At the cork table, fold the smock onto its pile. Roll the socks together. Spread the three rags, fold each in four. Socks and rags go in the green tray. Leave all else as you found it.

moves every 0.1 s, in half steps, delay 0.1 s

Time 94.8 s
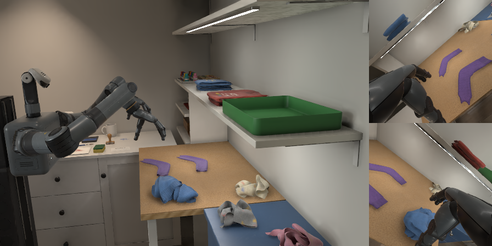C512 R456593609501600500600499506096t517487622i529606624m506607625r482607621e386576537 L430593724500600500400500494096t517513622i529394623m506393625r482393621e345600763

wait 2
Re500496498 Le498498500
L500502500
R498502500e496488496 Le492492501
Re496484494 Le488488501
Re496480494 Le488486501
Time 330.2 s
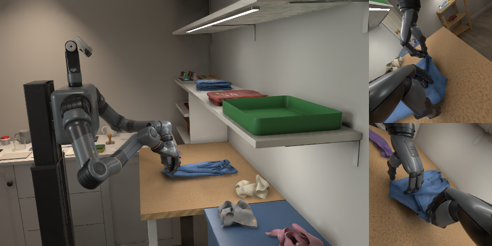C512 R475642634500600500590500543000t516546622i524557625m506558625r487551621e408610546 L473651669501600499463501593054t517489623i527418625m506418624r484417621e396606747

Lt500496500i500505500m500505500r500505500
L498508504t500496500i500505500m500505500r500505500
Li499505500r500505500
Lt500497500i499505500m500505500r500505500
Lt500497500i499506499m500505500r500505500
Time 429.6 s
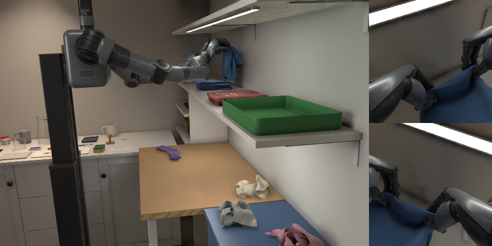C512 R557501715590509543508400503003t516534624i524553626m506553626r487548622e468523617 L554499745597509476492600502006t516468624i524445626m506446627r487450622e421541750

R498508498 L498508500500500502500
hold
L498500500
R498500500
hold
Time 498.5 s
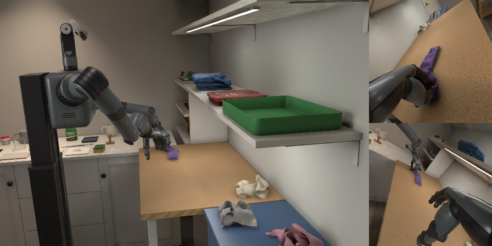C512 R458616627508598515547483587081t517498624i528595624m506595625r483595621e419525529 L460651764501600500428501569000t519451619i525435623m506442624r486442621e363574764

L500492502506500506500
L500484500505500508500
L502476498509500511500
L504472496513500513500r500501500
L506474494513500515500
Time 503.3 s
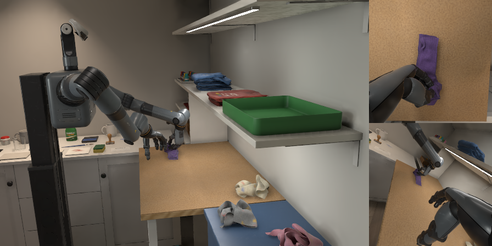C512 R458616627508598515547483587081t517498624i528595624m506595625r483595621e419525529 L472643751440553560463415538000t519452619i525436624m506443625r487443621e410574747

L504494494t498525504i501494501m500488500r499489500
L502494494t498527504i501492501m500486500r499491500
L502494496t499517502i501494501r499494500
L504494496m500496500
L504492496t500501500r500498500
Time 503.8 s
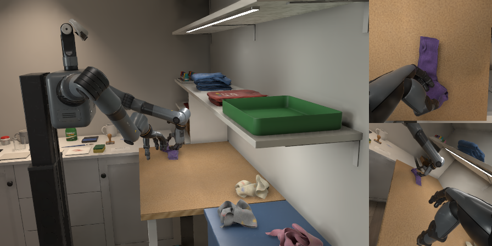C512 R458616627508598515547483587081t517498624i528595624m506595625r483595621e419525529 L473642750441553561463415538032t517478623i526429624m506429624r485430621e411574747

L504492496
L504494496
L504496496
L502496498
hold
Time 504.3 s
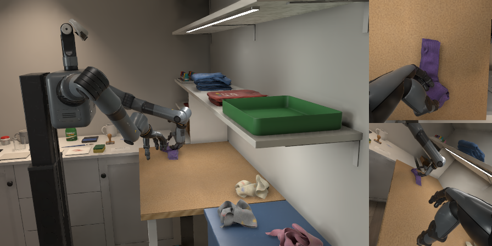C512 R458616627508598515547483587081t517498624i528595624m506595625r483595621e419525529 L475640749441553561463415538033t517478623i526429625m506429624r485429621e412573746

hold
hold
L504494496500500498500t500504500i500496500m500496500r500496500
L509488493t500509500i501491500m500491500r499490500
L513480489496500496500t500513500i501487500m500487500r499488500
L513476485492498493500r499490500
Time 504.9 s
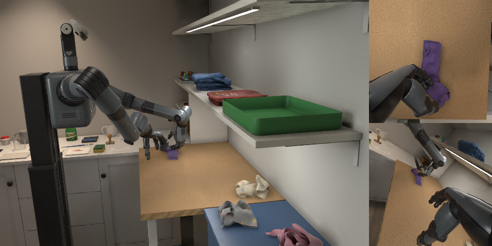C512 R458616627508598515547483587081t517498624i528595624m506595625r483595621e419525529 L476638748441554561462416538044t517483623i526423625m506423624r485422621e412573746

L509468491487498487500
L500464500481500481500
L491466507477502478500
L489472509475502478500
L489478509475500478500
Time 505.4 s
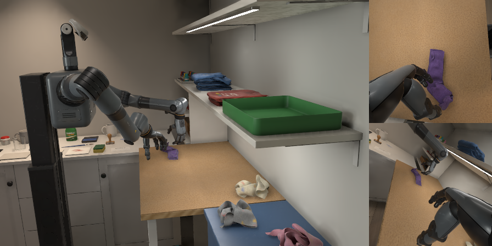C512 R458616627508598515547483587081t517498624i528595624m506595625r483595621e419525528 L477630746452571551450430551059t517491623i527415625m506415624r484415621e405571753

L489484507477500478500
L489490509477500478500e446490530
L489494511477502478500
L487496513475502478500
L485498513475500478500
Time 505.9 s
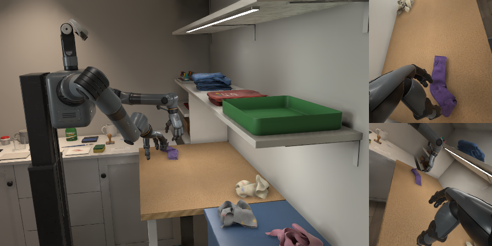C512 R458616627508598515547483587081t517498624i528595624m506595625r483595621e419525528 L475627748470589533439455565060t517491623i527415625m506415624r484415621e390568762

L483500513477500478500
L483500515477502478500
L483502519475502478500
L481504519475502478500
L481506521477502478500
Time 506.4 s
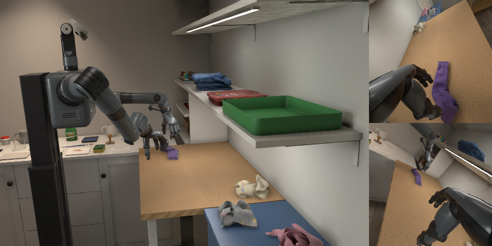C512 R458616627508598515547483587081t517498624i528595624m506595625r483595621e419525528 L471627751490599512433485573060t517491623i527415625m506415624r484415621e375568766

L481506521477500480500
L481508519479500483500
L483508515483502485500
L489506511487502489500
L491504507490500493500
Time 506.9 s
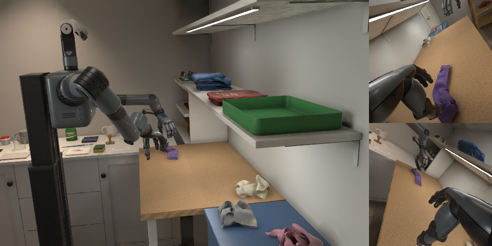C512 R458616627508598515547483587081t517498624i528595624m506595625r483595621e419525528 L467629755507599493434510575060t517491623i527415625m506415624r484415621e363571765

L496502504
hold
L500500500500500500500
hold
Lt500499500i500501500m500501500r500501500
L498500502498498498500
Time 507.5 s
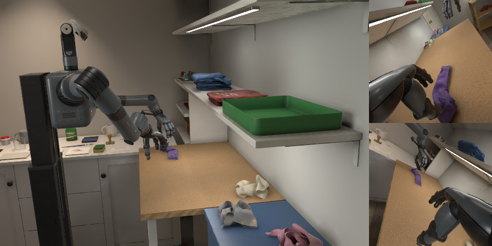C512 R458616627508598515547483587081t517498624i528595624m506595625r483595621e419525529 L466629756509599490434514574060t517491623i527415625m506415624r484415621e362572765

L494502506
L487504509496496496500
L483504513494494494500
L479506517492492493500
L477510518491490491500
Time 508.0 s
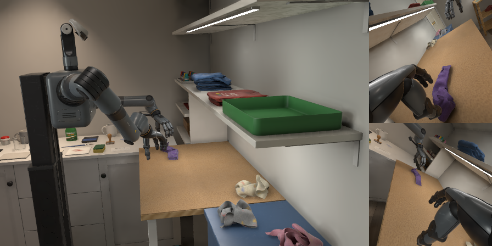C512 R458616627508598515547483587081t517498624i528595624m506595625r483595621e419525529 L463630758514598487432519571058t517490623i527416625m506416624r484416621e358573764

L477514518491490491500
L479518517491490491500
L483522513492492493500
L487526509494494496500
L496528500
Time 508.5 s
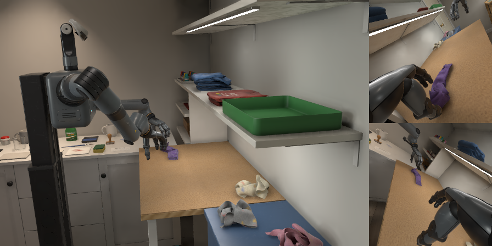C512 R458616627508598515547483587081t517498624i528595624m506595625r483595621e419525529 L458635763523595480428530563058t517490623i527416625m506416624r484416621e351577761

L504528494
L511526491
L511526491e512508497
L511526489e512508497
L511526489e510510495
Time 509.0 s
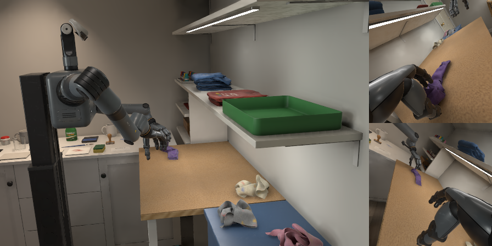C512 R458616627508598515547483587081t517498624i528595624m506595625r483595621e419525529 L460642761523595479428531562058t517490623i527416625m506416624r484416621e353581759

L509522491e510510495
L509516493
L507512492
L504508494
L502504498500500498500
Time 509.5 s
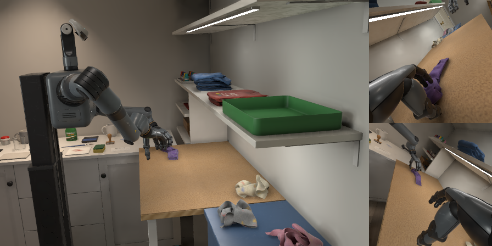C512 R458616627508598515547483587081t517498624i528595624m506595625r483595621e419525529 L463647759523595479428531562058t517490623i527416625m506416624r484416621e356583757

hold
hold
L500500498502500502500
hold
L502500498504500504500
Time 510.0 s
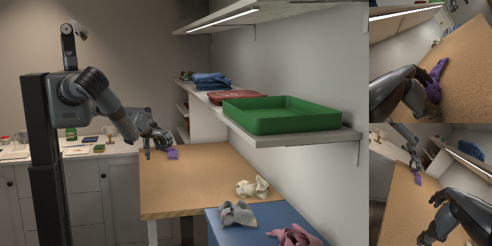C512 R458616627508598515547483587081t517498624i528595624m506595625r483595621e419525529 L463648758523595480428530562058t517490623i527416625m506416624r484416621e356583757

L502502498506500506500
L502502498507500509500
L502502500507500509500
L502502498507500509500
L502502498506500506500
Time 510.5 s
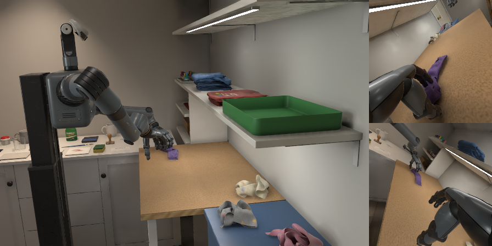C512 R458616627508598515547483587081t517498624i528595624m506595625r483595621e419525529 L463648758517598486426522564058t517490623i527416625m506416624r484416621e358581759

L502500498504500504500
L500500498504500504500
hold
hold
L502500498t500497500i500503500m500503500r500503500
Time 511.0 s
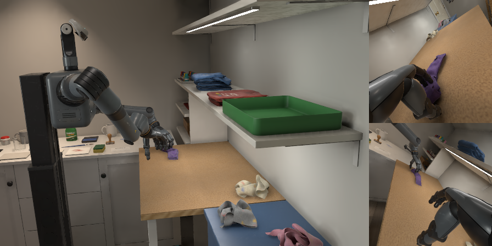C512 R458616627508598515547483587081t517498624i528595624m506595625r483595621e419525529 L463649758513599489425517564058t517490623i527416625m506416624r484416621e359580760

L504498496t500495500i500505500m500505500r500505500
L506498496502500502500t500495500i500505500
L506498496t500495500i500505500m500505500r500505500
L504498496502500502500t500496500i500505500m500505500r500505500
L504498496t500496500i500505500m500505500r500505500
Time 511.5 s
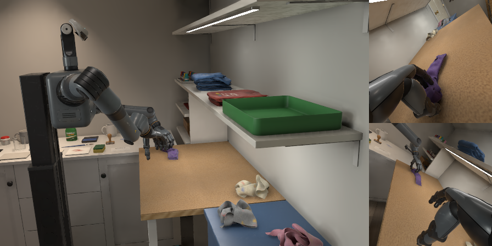C512 R458616627508598515547483587081t517498624i528595624m506595625r483595621e419525529 L464648757512599490425515564046t517485623i526422625m506422624r485422621e360580760

L504498496502500502500t500496500i500505500m500505500r500506500
L504498496t500496500i500505500m500504500r500506500
L506498496502500502500t500496500i500505500m500504500r501506500
L506498496t500496500i500505500m500504500r501506500
L504498496502500502500t500496500i500505500m500504500r501506500
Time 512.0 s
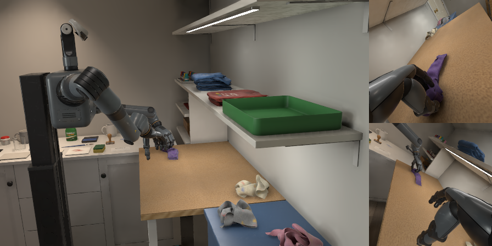C512 R458616627508598515547483587081t517498624i528595624m506595625r483595621e419525529 L466648756510599491425513565033t517479623i526430625m506429624r485430621e361580760

L504498496t500496500i500505500m500504500r501506500
L504498496502500502500t500496500i500505500m500504500r501506500
L504498494t500496500i500505500m500504500r501506500
Lt500496500i500505500m500504500r501506500
Lt500496500i500505500m500504500r501506499
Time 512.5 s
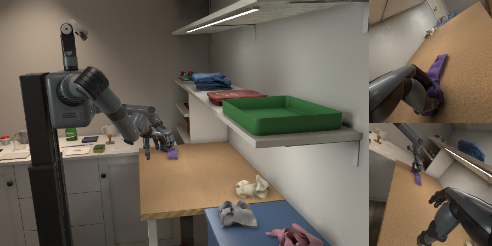C512 R458616627508598515547483587081t517498624i528595624m506595625r483595621e419525529 L467648755508599493425511565021t517474624i525437625m506435624r486440621e362579761

L500500500t500495500i500505500m500504500r501506499
Lt500495500i500505500m500504500r501506500
Lt500495500i499505500m500505500
Lt500495500i499506500m500505500r500505500
Lt500495500i499506500m500505500r500505500
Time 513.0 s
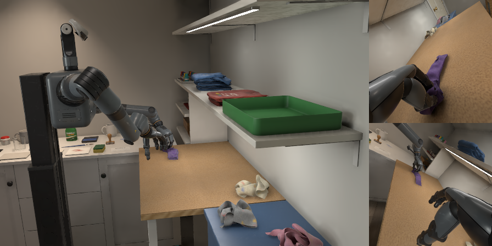C512 R458616627508598515547483587081t517498624i528595624m506595625r483595621e419525529 L467648755508599493425511565008t517467624i524444625m506442624r487448621e362579761

Lt500494500i499507499m500505500
Lt500494499m500505500
Lt500492499m500506500
Lt500496499i500503499m500506499
Lt501494499i500504499m500502499
